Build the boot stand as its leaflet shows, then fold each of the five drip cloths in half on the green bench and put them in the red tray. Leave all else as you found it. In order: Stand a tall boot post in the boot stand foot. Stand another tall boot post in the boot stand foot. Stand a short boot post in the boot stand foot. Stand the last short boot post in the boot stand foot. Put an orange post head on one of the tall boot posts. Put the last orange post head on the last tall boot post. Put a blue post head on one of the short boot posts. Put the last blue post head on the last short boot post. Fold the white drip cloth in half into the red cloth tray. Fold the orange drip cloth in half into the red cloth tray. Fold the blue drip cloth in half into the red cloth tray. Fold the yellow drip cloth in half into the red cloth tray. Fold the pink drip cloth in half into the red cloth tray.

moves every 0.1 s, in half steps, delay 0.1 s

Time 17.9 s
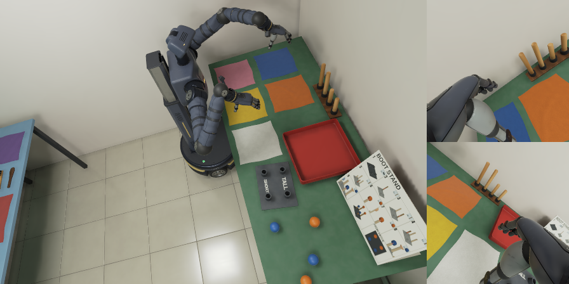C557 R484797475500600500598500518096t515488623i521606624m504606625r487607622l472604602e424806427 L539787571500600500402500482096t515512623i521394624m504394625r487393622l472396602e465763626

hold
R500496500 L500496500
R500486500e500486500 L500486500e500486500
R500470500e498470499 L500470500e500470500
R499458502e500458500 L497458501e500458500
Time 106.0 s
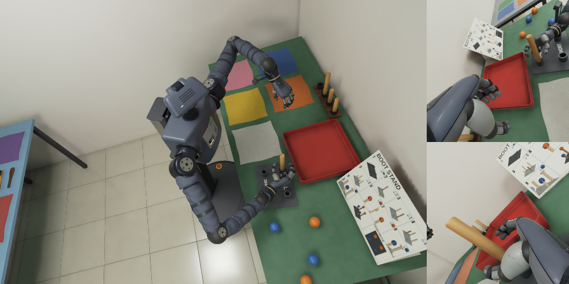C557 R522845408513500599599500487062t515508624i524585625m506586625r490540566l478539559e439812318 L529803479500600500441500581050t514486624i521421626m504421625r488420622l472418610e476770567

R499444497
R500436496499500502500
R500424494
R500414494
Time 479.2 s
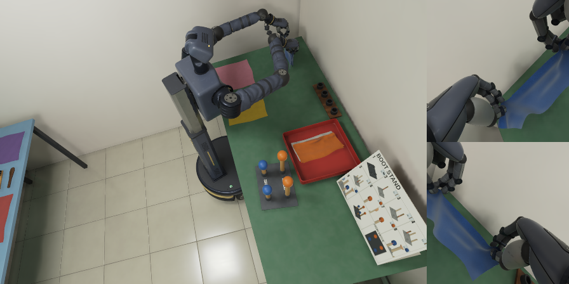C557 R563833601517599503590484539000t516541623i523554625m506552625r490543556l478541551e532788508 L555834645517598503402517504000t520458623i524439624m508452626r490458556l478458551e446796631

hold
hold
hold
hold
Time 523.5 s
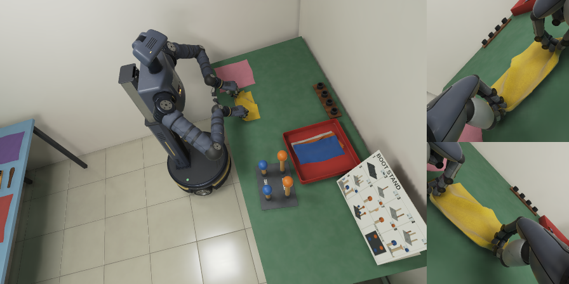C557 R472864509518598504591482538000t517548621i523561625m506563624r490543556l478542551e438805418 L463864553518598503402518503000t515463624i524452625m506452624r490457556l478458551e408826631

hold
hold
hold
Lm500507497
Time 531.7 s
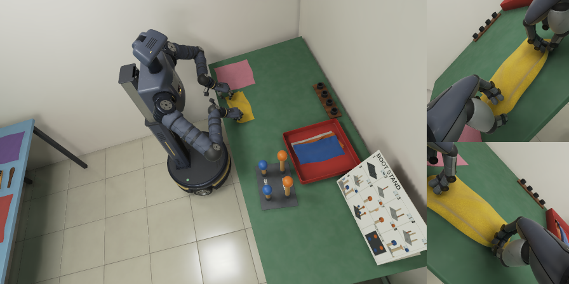C557 R462865507507600501592493538000t517548621i523561625m506563624r490543556l478542551e437805417 L448863550506600501400506504025t515473625i524433625m506433626r490459564l479461559e405828630

Lr500501501
hold
hold
L510508497497494503500
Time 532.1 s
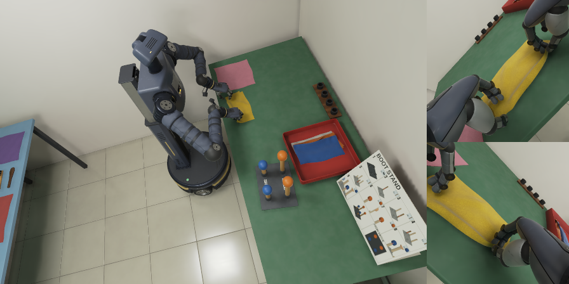C557 R462865507507600501592493538000t517548621i523561625m506563624r490543556l478542551e437805417 L447862550509600502400509504028t515474624i524432625m506432626r490460566l479461560e405829630

L519516494496488505500
L517520496
L509518499
L502514501
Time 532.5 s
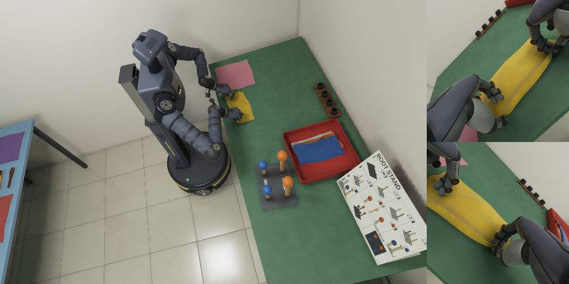C557 R462866507507600501592493538000t517548621i523561625m506563624r490543556l478542551e437805417 L450865549507600500400507499028t515474624i524432625m506432626r490460566l479461560e405830628

L499510502e501498503
L500508500e501498503
L500506500e499498502
L500506500
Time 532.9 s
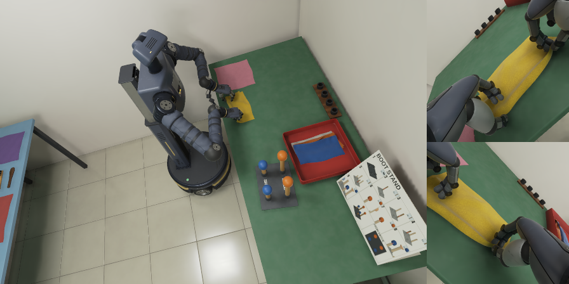C557 R462866507507600501592493538000t517548621i523561625m506563624r490543556l478542551e437805417 L450867549507600500400507499028t515475624i524432625m506432626r490460566l479461560e405830628

hold
hold
L502506501499500502500
L502506501500500506500
Lt501500501
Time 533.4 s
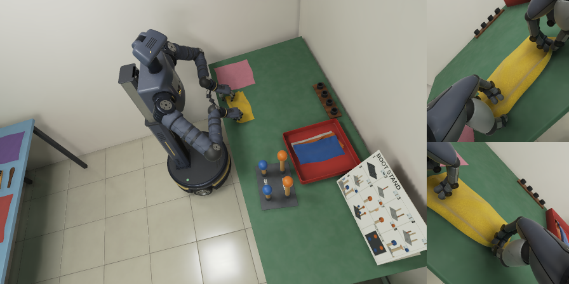C557 R462866507507600501592493538000t517548621i523561625m506563624r490543556l478542551e437805417 L450867549506600500400506499028t514475624i524432625m506432626r490460566l479461560e405830628

hold
hold
hold
L497506501t501495500i500505500m500505500
L494506500501500498500t500494500m500506500
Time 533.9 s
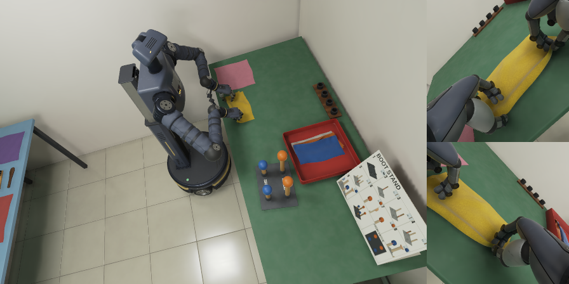C557 R462865507507600501592493538000t517548621i523561625m506563624r490543556l478542551e437805417 L450867549504600500400504499028t515474625i524432625m506432626r490460566l479461560e406830628

L492506499t500494500i500506500
L494506500501500498500t501496499i500502499m500502499
L496506500501500498500t501491497i499505498m500504498r500500498l500500499
L496506500t502486496i499507498m500507497r500500497l501500497
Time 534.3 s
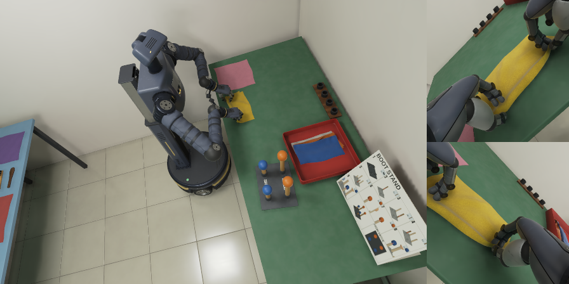C557 R462865507507600501592493538000t517548621i523561625m506563624r490543556l478542551e437805417 L449867549505600500400505499018t514470625i524437626m506437626r490460566l479461560e405830628

L497506501501500498500t502484495i499507498m500508497
Lt502488496i499505499r500500497l501499497
Lt501493498m500502499r500500497l501500497
Lt500496499i499503500m500501500
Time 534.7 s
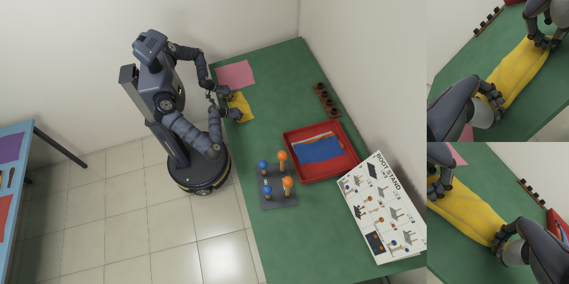C557 R462866507507600501592493538000t517548621i523561625m506563624r490543556l478542551e437805417 L449867549506600500400506499002t516459622i523442624m506443623r491460563l479461557e404830628

Lt500495499r500500497l500500498
Lt501492497i499505498m500504499r499500497l500500498
Lt501490497i499506498l500500498
Lm499505498r500499498l500499498
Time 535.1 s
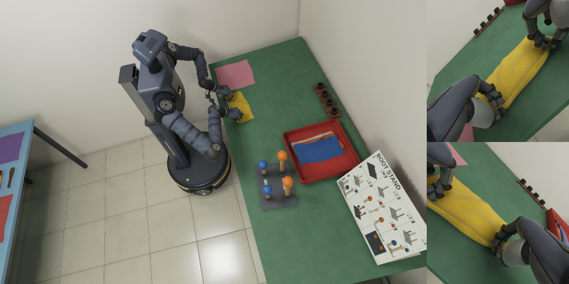C557 R462865507507600501592493538000t517548621i523561625m506563624r490543556l478542551e437805417 L449867549506600500400506499001t516459622i523442624m506443623r491460559l479461554e404830628

Lr500499498
Lt501490496i499507498
Lr500499499l500499499
hold
L499502502r500498499l500499499
R500498500 L499500502
R500496500500498500500 L502498501
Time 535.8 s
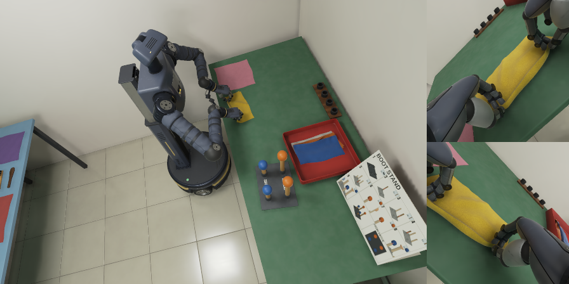C557 R462865507507600501592493538000t517548621i523561625m506563624r490543556l478542551e437805417 L449867549506600500400506499000t516458622i523443625m506444623r490458557l478459551e404830628

R501492498 L502492501m500505499
R499490497499498502500 L504488501r499499500
R498488499 L506484502
R502488501500498500500 L507482503i499507498m500504498
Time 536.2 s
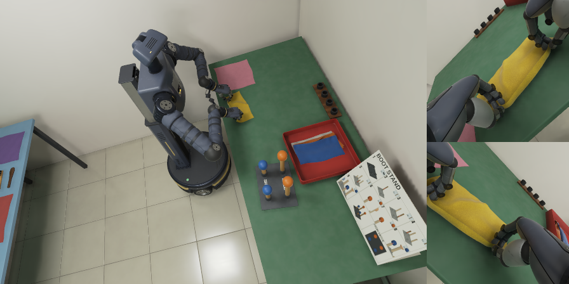C557 R462864507507600501592493539000t517548621i523561625m506563624r490543556l478542551e437804416 L449866549506600500400506499000t515458622i523443625m506445623r490457556l478459551e405830628

R504486500501496498500 L508482501501502498500
R506486500501496498500 L508484501
R506486500501496498500e505484498 L510484502503500497500t501490496
R506488500501496498500 L510484502
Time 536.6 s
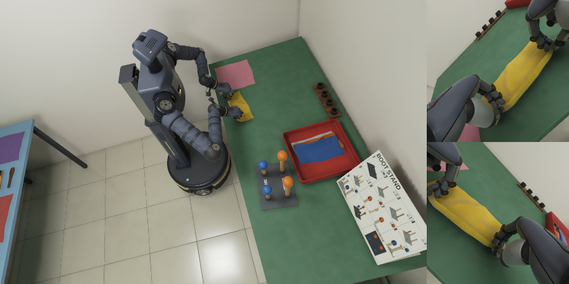C557 R462861507507600502591493542000t517548621i523561625m506563624r490543556l478542551e437802415 L451862550506600500400506500000t515458622i523444625m506445623r490457556l478459551e406829628

R506488500500496500500 L510486502501498498500
R504490501500496500500 L508488501501498498500
R502492501 L506490502
R502494501501498498500 L504494501
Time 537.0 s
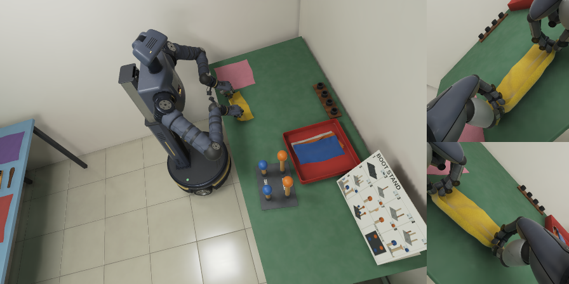C557 R464859507508600502589492544000t517548621i523561625m506563624r490543556l478542551e438799415 L453859550508600502400508499000t515458622i523444625m506445623r490457556l478459551e408828627

hold
L500498500
hold
hold
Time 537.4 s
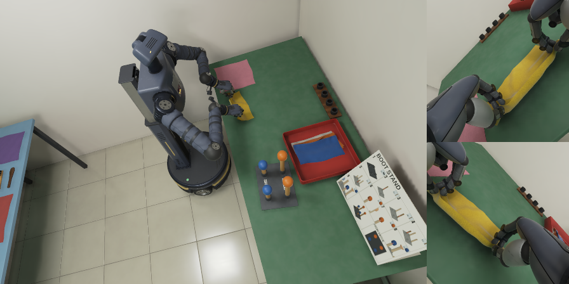C557 R464858507509600502589491545000t517548621i523561625m506563624r490543556l478542551e438799415 L454858550508600502400508499000t515458622i523444625m506445623r490457556l478459551e409828627

hold
R504496500 L504496501501500498500
R506490500 L507492503
R510486502499502497500 L512486502501502498500
R514482503 L516482504501502498500e515486506
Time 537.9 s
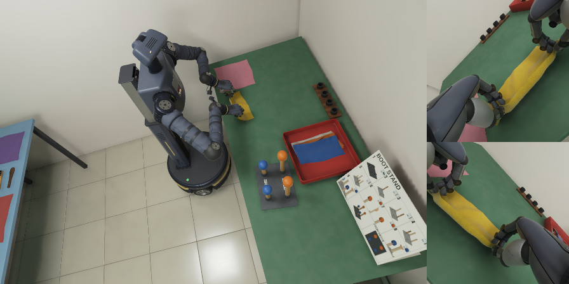C557 R465857507509600502589491545000t517548621i523561625m506563624r490543556l478542551e438798415 L454857550509600502400509499000t515458622i523444625m506445623r490457556l478459551e409828627

R518476503501504496500 L522476504501504496500
R522472504501504496500 L526472505501504496500
R524466505501504496500 L531466508500504496500
R528462506500504496500 L534462511500504496500
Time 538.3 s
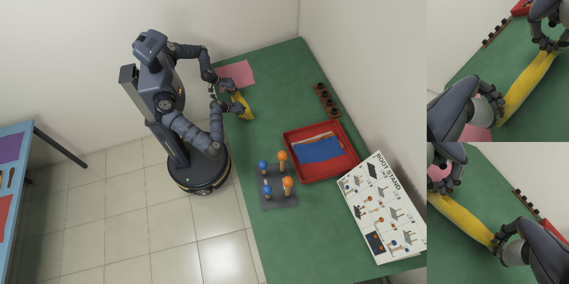C557 R468852508511599502590489543000t517548621i523561625m506563624r490543556l478542551e440797415 L459852551511599503401511501000t515458622i523444625m506445623r490457556l478459551e413825628

R530458511500506496500 L537458514501506496500
R530456516501508496500e523480519 L540456517501508496500
R527456519501508498500e526478527 L540456524501508498500
R525456524501510498500e529480530 L541456528500510500500
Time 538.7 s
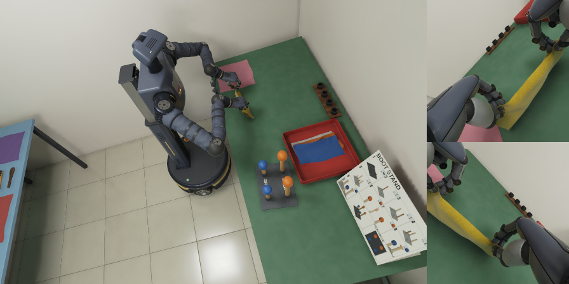C557 R475844510514599502591486539000t517548621i523561625m506563624r490543556l478542551e443793418 L467844554514599503401514506000t515458622i523444625m506445623r490457556l478459551e416820630

R522456527500510500500 L539456532500510500500
R521458529500512500500 L539458534498510499500
R520460533500512500500 L538462536498512499500
R519464535500514500500 L539464538500514500500
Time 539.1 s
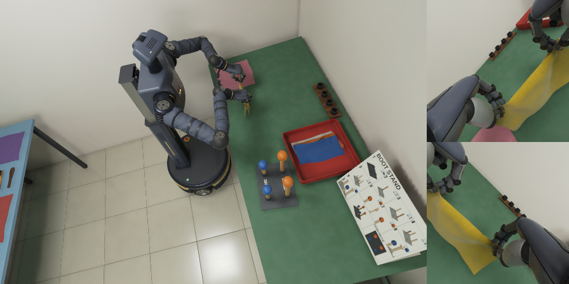C557 R480834516514599502594486532000t517548621i523561625m506563624r490543556l478542551e449789426 L476834560515599501402514513000t515458622i523444625m506445623r490457556l478459551e417812636

R516468538499516502500 L538468540500516500500
R514472542498516499500 L540472541500516500500
R513476545498516499500 L541476545500516500500e485462529
R513478545500518500500 L540478547500518500500
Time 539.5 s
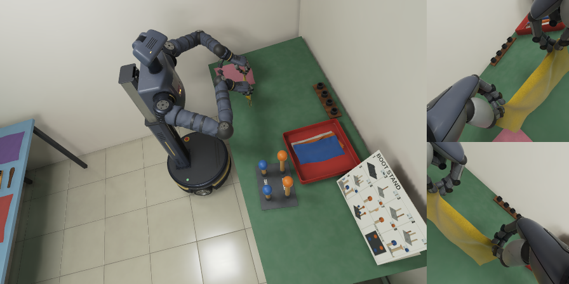C557 R483827524514599500597486521000t517548621i523561625m506563624r490543556l478542551e456787438 L484828568514599500404514524000t515458622i523444625m506445623r490457556l478459551e414805642

R512480547500518500500e521488570 L538480546500518500500
R509482548500518500500e518488567 L539480545500518500500
R511482549500518500500e514486570 L539482545500518500500
R512480547501518498500 L539482545500518500500
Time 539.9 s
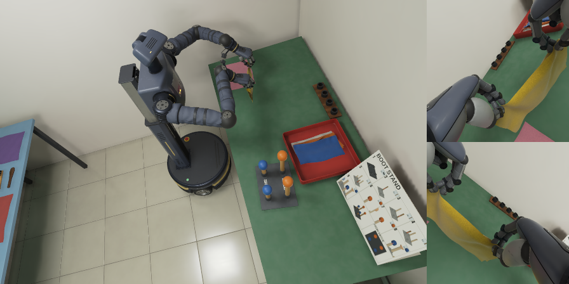C557 R486823534514599498599487508000t517548621i523561625m506563624r490543556l478542551e460785452 L492823578514599498408513536000t515458622i523444625m506445623r490457556l478459551e412798647

R511482545501518498500 L536482541498516499500
R507484543500516500500 L533482536498516499500
R507484539500514500500 L530484533501514498500
R507486533500512500500e501476548 L525488529503512499500
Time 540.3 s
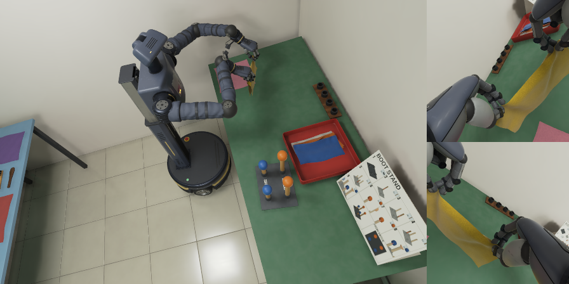C557 R488819544513599496599486496000t517548621i523561625m506563624r490543556l478542551e462783467 L500819587513599495413514548000t515458622i523444625m506445623r490457556l478459551e412795648

R507490526500510500500e501470537 L521490523500510500500
R507490522500508500500e500472528 L517490517500508500500
R504492517501506498500 L512494513500506500500
R502494511501504498500 L509496510500504500500
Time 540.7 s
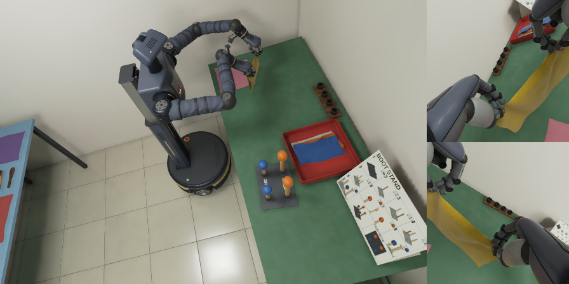C557 R490817550513599495598487488000t517548621i523561625m506563624r490543556l478542551e462778475 L505817592513599495417514554000t515458622i523444625m506445624r490457556l478459551e413794647

R500498506500502500500
L502498501
hold
hold
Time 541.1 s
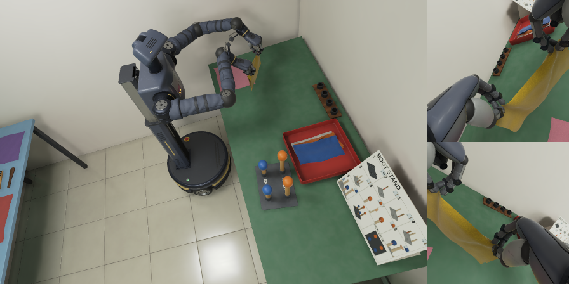C557 R490816552513599495598486486000t517548621i523561625m506563624r490543556l478542551e461777478 L506817593513599494418514556000t515458622i523444625m506445624r490457556l478459551e414794647

R501500498
hold
hold
hold
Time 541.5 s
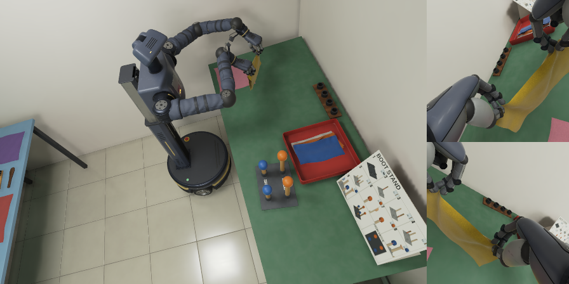C557 R490816552513599495598486486000t517548621i523561625m506563624r490543556l478542551e461777477 L506817593513599494418514556000t515458622i523444625m506445624r490457556l478459551e414794647

hold
hold
hold
hold
